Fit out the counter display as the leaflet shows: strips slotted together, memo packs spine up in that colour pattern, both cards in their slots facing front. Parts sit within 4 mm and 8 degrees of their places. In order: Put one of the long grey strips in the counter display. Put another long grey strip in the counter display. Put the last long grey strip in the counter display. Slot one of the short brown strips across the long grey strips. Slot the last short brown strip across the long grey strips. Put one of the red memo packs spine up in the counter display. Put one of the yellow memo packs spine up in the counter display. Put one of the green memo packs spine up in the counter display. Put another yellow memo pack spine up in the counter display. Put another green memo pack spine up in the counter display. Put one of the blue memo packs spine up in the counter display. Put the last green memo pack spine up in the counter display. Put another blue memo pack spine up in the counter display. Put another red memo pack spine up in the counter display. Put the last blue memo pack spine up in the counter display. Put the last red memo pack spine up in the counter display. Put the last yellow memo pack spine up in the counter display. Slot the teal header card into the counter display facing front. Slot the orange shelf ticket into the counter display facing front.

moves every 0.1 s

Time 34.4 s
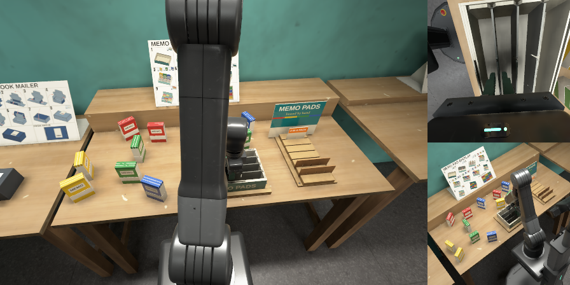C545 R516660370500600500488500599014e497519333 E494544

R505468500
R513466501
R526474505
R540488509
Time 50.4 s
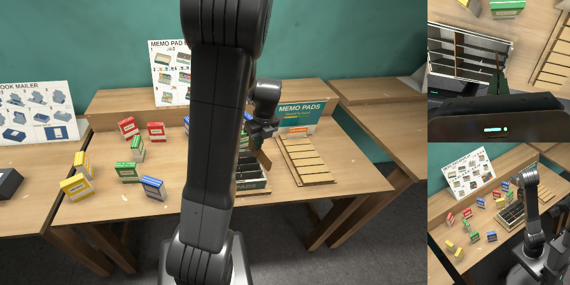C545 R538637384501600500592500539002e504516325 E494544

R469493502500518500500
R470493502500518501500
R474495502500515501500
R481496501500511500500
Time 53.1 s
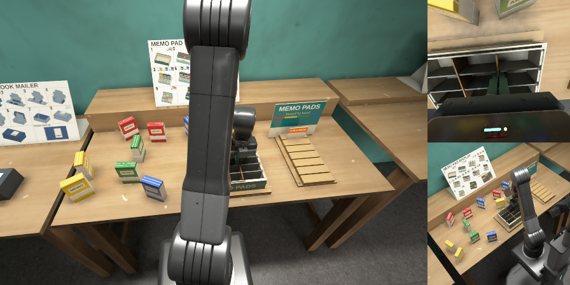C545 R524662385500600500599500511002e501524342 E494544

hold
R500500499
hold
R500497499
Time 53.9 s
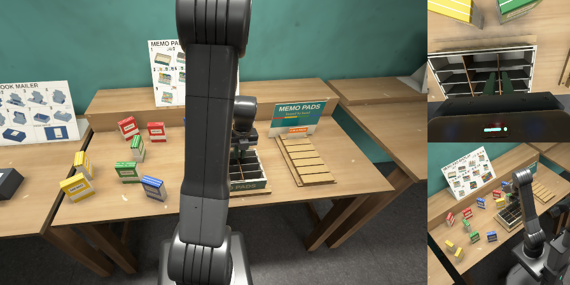C545 R524653386500600500599500513014e500520336 E494544

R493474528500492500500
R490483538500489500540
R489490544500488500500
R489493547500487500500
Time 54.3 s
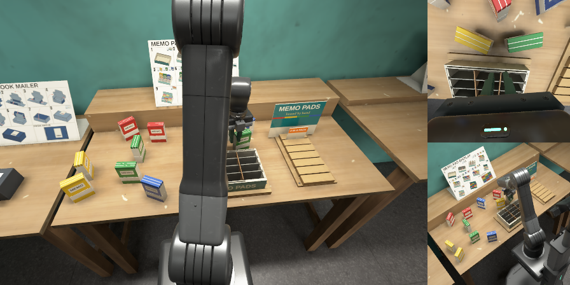C545 R520644404500600500595500530031e498521338 E494544

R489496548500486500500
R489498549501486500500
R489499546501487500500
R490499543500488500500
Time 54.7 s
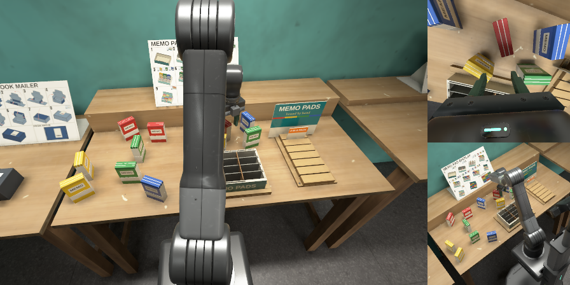C545 R515643424500600500587500549054e496529350 E494544

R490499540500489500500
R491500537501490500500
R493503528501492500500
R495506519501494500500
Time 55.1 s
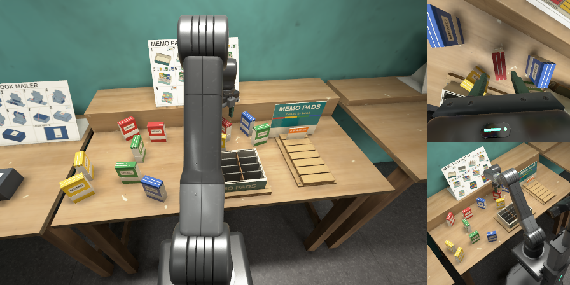C545 R511644439500600500580500560054e494537360 E494544

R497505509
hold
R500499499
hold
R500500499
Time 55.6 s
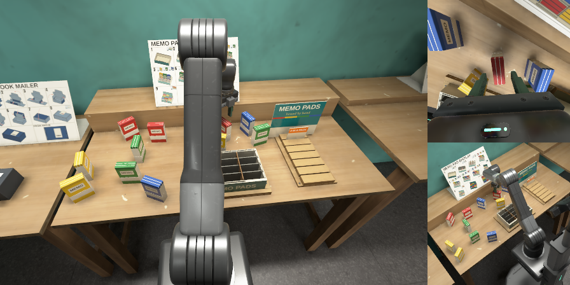C545 R511645440500600500579500561054e494539362 E494544

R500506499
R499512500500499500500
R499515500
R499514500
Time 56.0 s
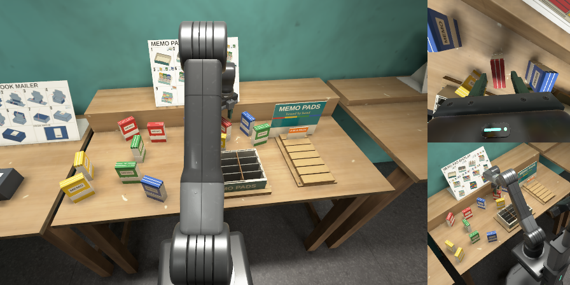C545 R511650441500600500578500562054e494541364 E494544

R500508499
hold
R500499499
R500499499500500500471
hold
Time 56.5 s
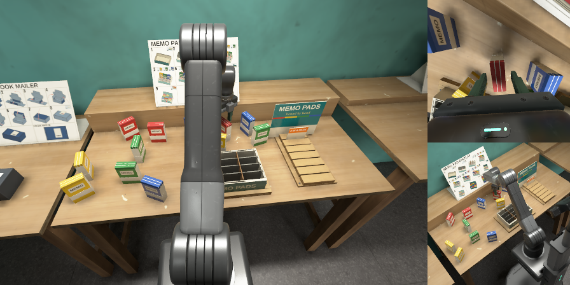C545 R511652441500600500578500562054e494542365 E494544

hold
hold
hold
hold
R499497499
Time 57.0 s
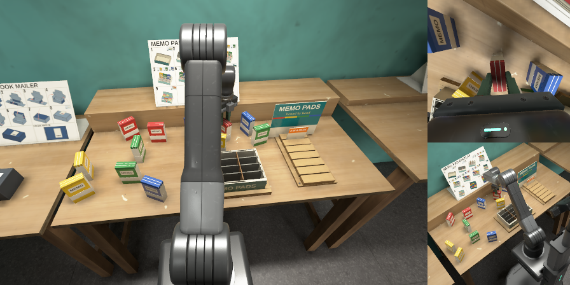C545 R511652441500600500578500562030e494542365 E494544

R499486499500499500493
R499473497500497500500
R498464493500493500504
R496461489500489500500
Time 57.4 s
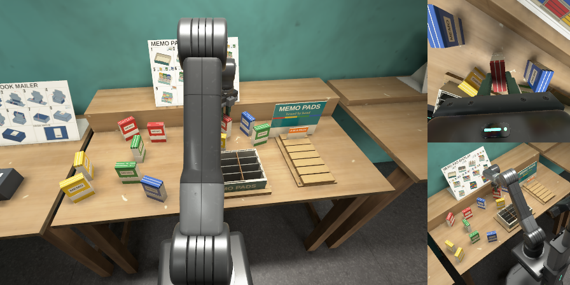C545 R510643439500600500575500566030e494537361 E494544

R494460485500485500500
R494460483500482500500
R493464481500482500500
R492470478500482500500
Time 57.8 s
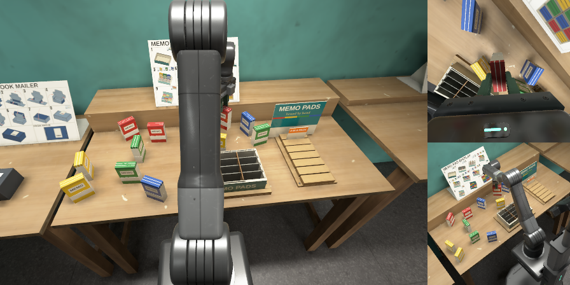C545 R508627433500600500557500582030e493529350 E494544

R490480472500482500500
R488489466500482500500
R486494461500482500500
R485496459500482500500
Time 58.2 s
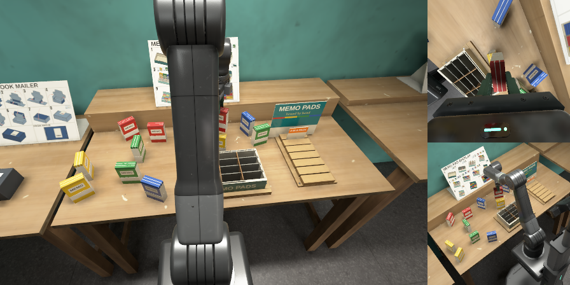C545 R503621419500600501532499595030e491521337 E494544

R485497459499482500500
R485497458499482500500
R485497458500481501500
R486497459500482501500
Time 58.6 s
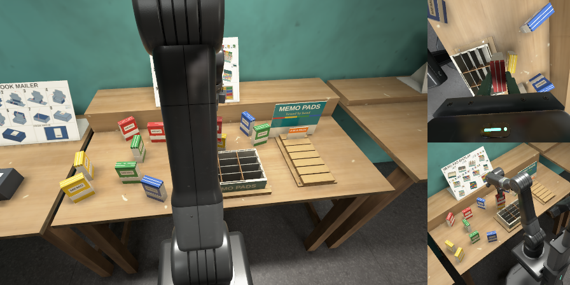C545 R497620401500600501505499600030e490514322 E494544

R488497466500485500500
R491498475499489500500
R495498487499494500500
R499499495
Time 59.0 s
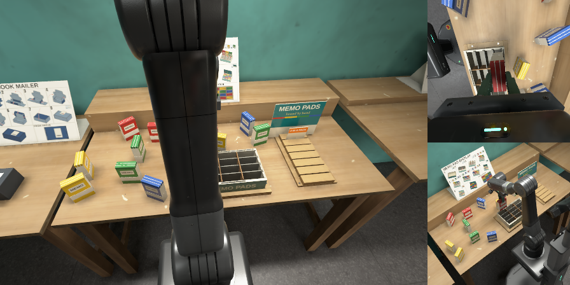C545 R493620391500600500488500599030e490512313 E494544

hold
hold
R500511500
R500524500501500500500
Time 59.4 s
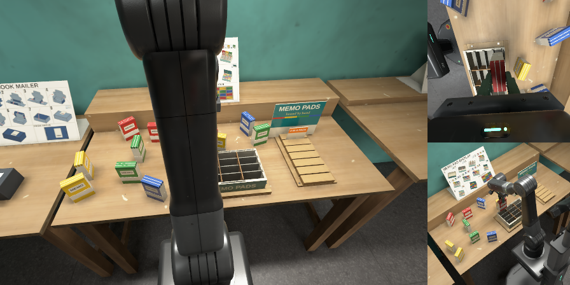C545 R493623391500600500488500599030e490512314 E494544

R500527499
R500523499
R500519499
R500516499
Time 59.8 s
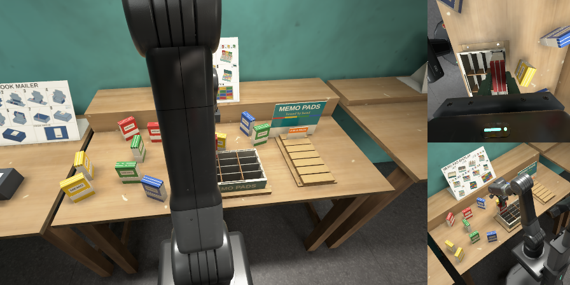C545 R493633391500600500488500599030e488514320 E494544

R500516499
R500519499
R500521500
R500522500
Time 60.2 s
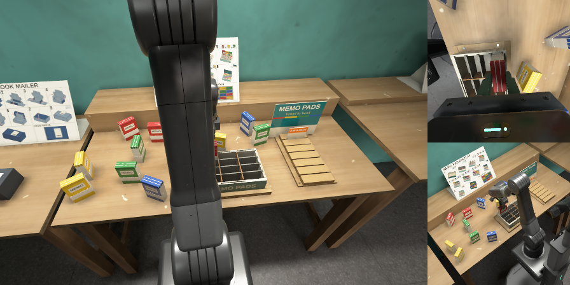C545 R493642391500600500488500599030e487516326 E494544

R500521500
R500519499
R500511499
hold
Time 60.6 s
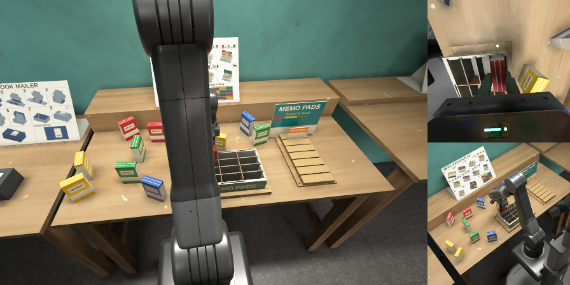C545 R493649391500600500488500599030e486519332 E494544

hold
R500500499500500500510
hold
R500493499
R500482499
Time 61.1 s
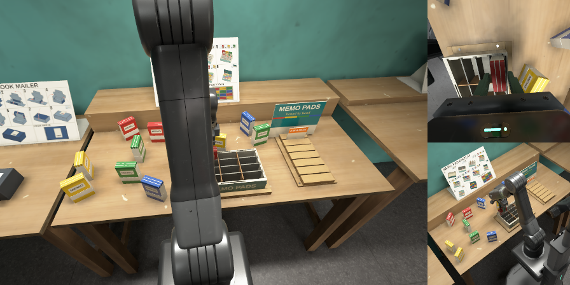C545 R493648391500600500488500599040e486518331 E494544

R502475503500502500500
R505474511500505500492
R509482521500508500500
R514497530500511500500
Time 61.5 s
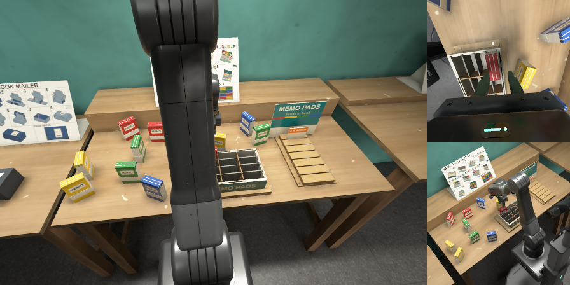C545 R495638396500600501495499600033e488517328 E494544

R516510536500513500521
R517514539500514500500
R515513534500513500500
R512511527500511500500
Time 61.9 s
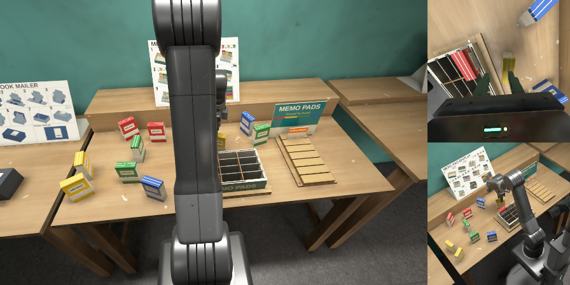C545 R502643411500600500514500599052e490524342 E494544

R508507517501507500500
R503503506501503500500
hold
R499499499
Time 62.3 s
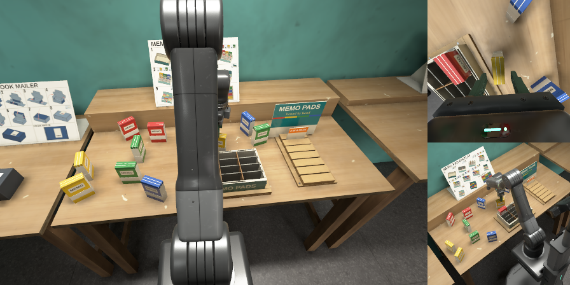C545 R504645416500600500521500598054e491526347 E494544

hold
R500503500
R499509499500501500500
R499514499
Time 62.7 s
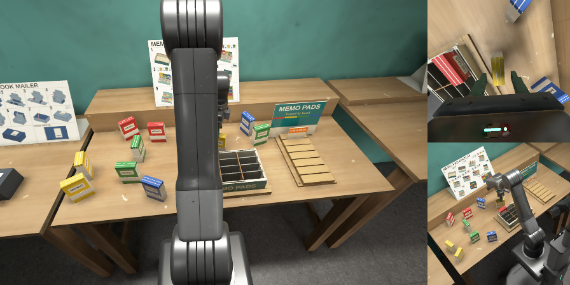C545 R504647416500600500521500598054e491527348 E494544

R499516499500501500500
R499512499
hold
R500500499
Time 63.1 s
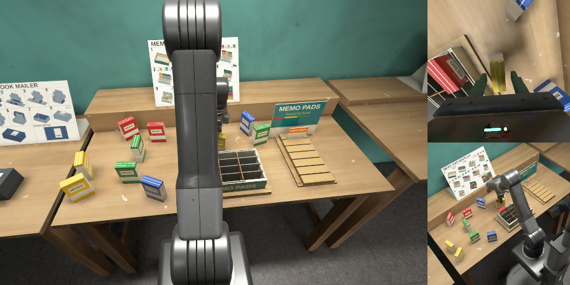C545 R503652416500600500522500597054e490529350 E494544

R500499499500500500471
R500500499
hold
hold
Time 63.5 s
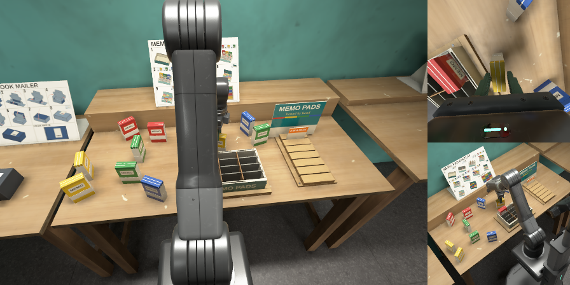C545 R503652416500600500522500597030e490529351 E494544

hold
hold
R500497499500500500493
R500488499500500500504
R500476498
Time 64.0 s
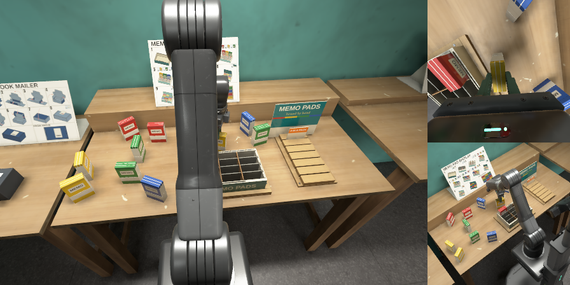C545 R503649416500600500522500597030e490529349 E494544

R501467496500498500500
R503462493500495500500
R504461490500493500500
R505461486500492500500
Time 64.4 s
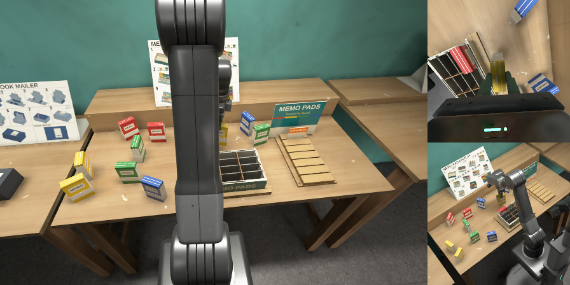C545 R505633413500600500515500599030e491522340 E494544

R506463485500491500500
R507464483500491500500
R508468480500490500500
R509473475500490500500
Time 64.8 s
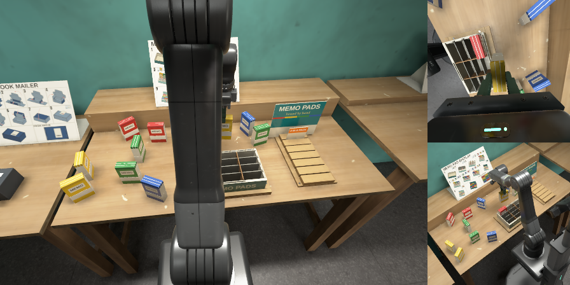C545 R508619405500600500500500600030e493516327 E494544

R511483470500491500500
R513494468500491500500
R511504474500493500500
R506509483500496500500
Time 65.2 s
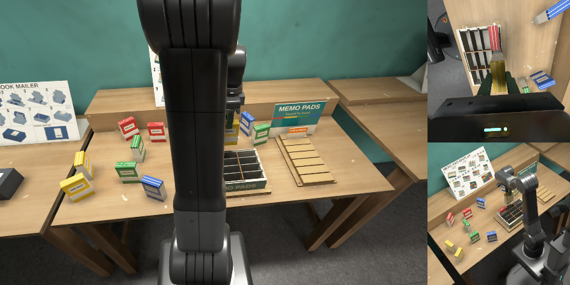C545 R513618394500600500489500599030e494513317 E494544

R502507492
hold
R500500499
hold
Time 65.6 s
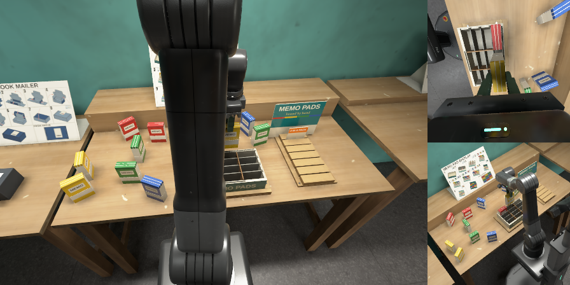C545 R513620393500600500488500599030e494513316 E494544

R500501499
R500511499
R500522499
R499526500
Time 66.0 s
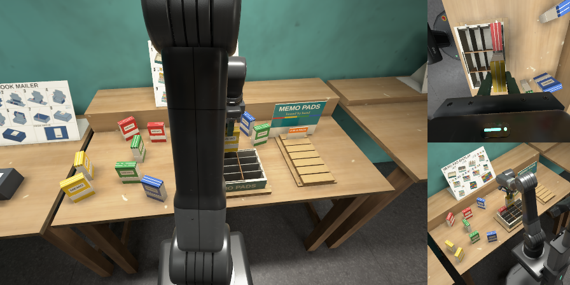C545 R513625393500600500488500599030e495514319 E494544

R499524500
R499519499
R500516499
R500516499
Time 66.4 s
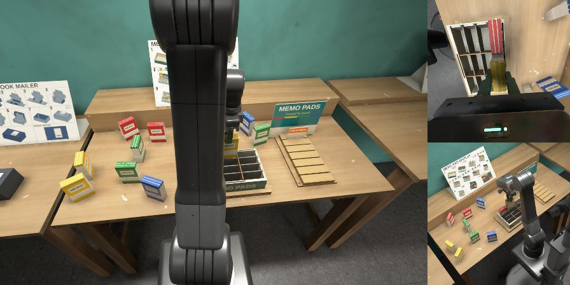C545 R513635393500600500488500599030e495515325 E494544

R500519499500500499500
R500521500
R500522500
R500520500
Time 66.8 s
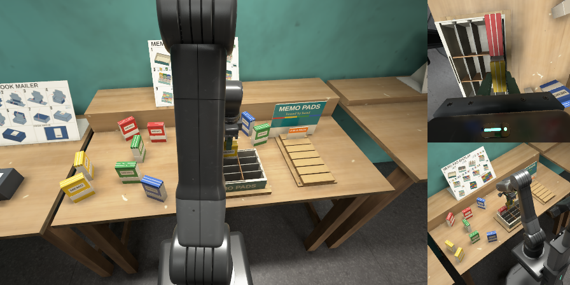C545 R513645393500600500488500599030e495518331 E494544

R500518499
R499511499
hold
hold
R500499499
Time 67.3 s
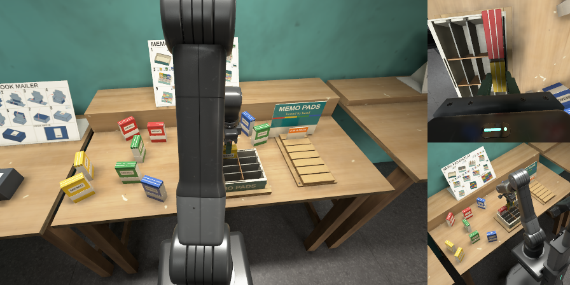C545 R513649393500600500488500599030e495520335 E494544

R500500499500500500510
hold
R500497499
R500487499
R501475501501499500500
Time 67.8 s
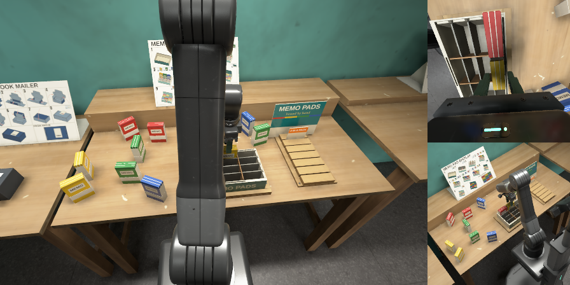C545 R513645393500600500488500599040e495519334 E494544

R506473508501497500492
R513479518500494500514
R520493529499491500500
R524506537499489500500
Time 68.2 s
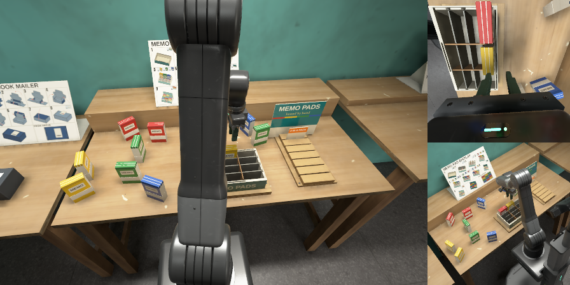C545 R518638401500600500480500598032e497519334 E494544

R526513540500489500500
R526513538500489500500
R522511531501490500500
R516508524501492500500
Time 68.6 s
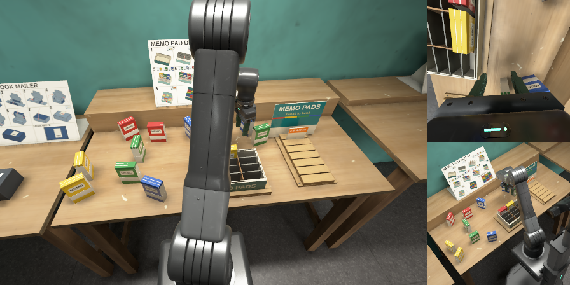C545 R529644418500600500463500593054e502528349 E494544

R508504513
hold
R500499499
hold
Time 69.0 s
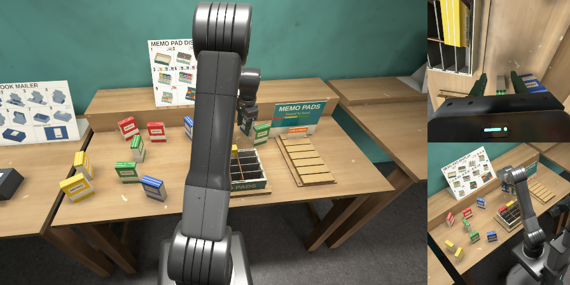C545 R531645421500600500461500592054e504531352 E494544

R501499500
R510499503
R521499508
R528500511
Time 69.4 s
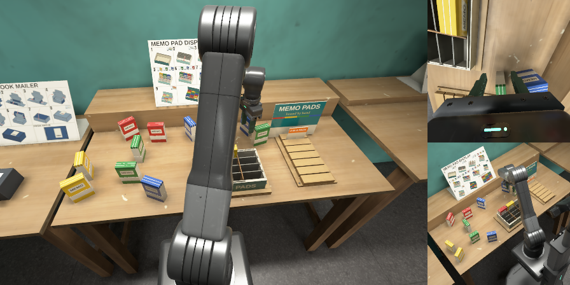C545 R537645423500600500461500592054e506532353 E494544

R531500512
R530499512
R528499511
R523499509
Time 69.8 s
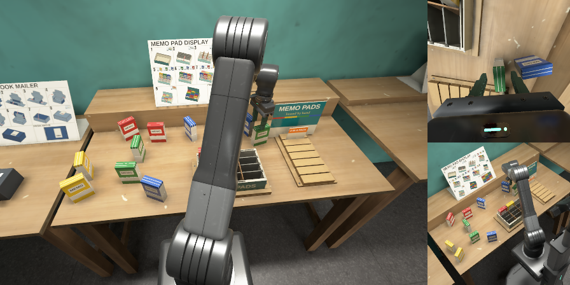C545 R548645428500600500461500592054e512537358 E494544

R518499507
R510499503
hold
hold
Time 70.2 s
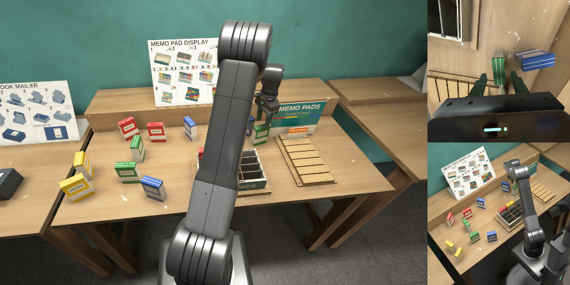C545 R553645430500600500461500592054e515540360 E494544

hold
hold
hold
R498499499
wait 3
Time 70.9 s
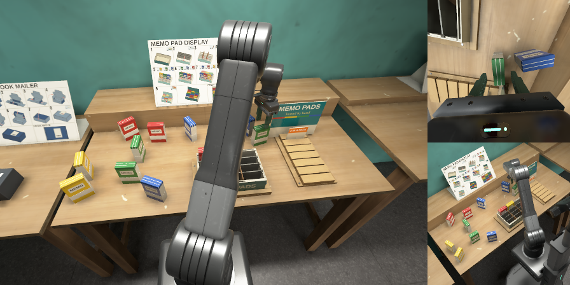C545 R553645430500600500461500592054e515539360 E494544

R500505499
R500512500500501500500
R500516500
R500515500
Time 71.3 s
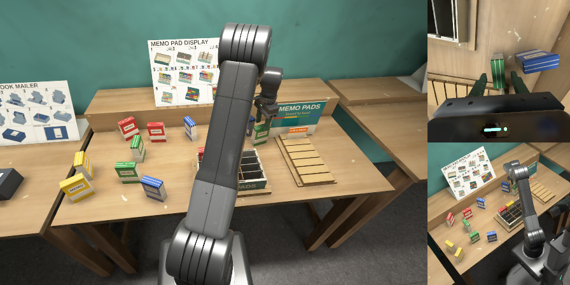C545 R553650431500600500462500592054e516541362 E494544

R500508499
hold
hold
R499499499500501500471
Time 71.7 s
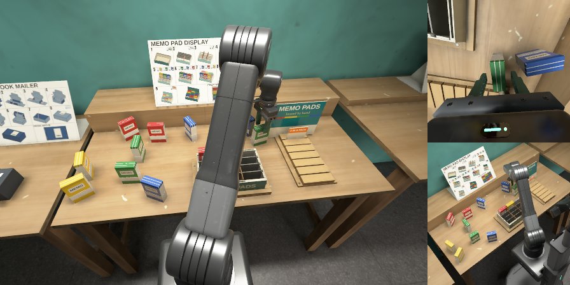C545 R553652431500600500462500593054e516542363 E494544

hold
hold
hold
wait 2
R499497498500500500493
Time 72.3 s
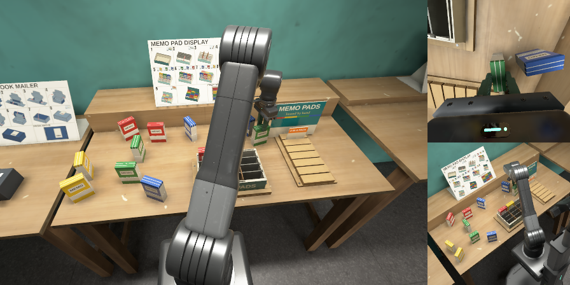C545 R553652431500600500463500593030e516542363 E494544

R498486497500500500504
R496473494500501499500
R491466485500503499500
R485466475500505500500
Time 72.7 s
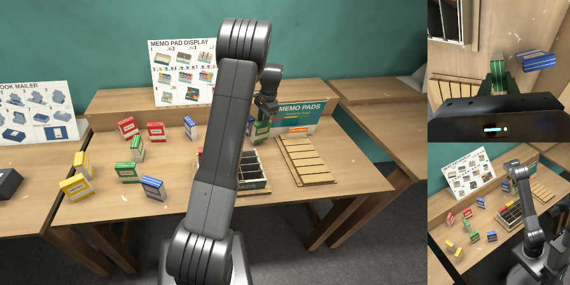C545 R552643428500600500465500594030e514537357 E494544

R481467468500507500500
R479467464500508500500
R478468462500508500500
R477470462500508500500
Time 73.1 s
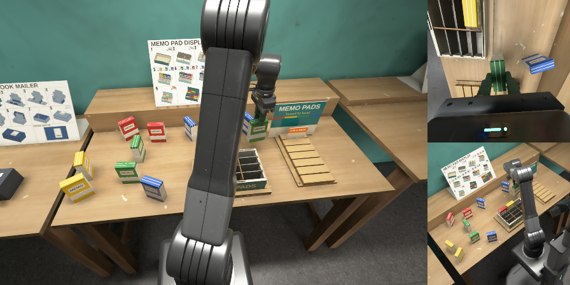C545 R543630413500600501475500597030e507524341 E494544

R478472463500508500500
R480475465499507501500
R482483470499506501500
R485492476500505500500
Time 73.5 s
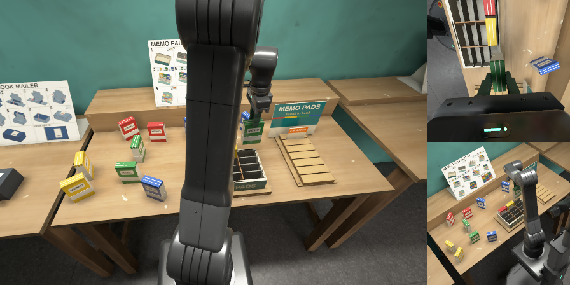C545 R535620399500600500486500599030e502516325 E494544

R491497486
hold
R500499499
hold
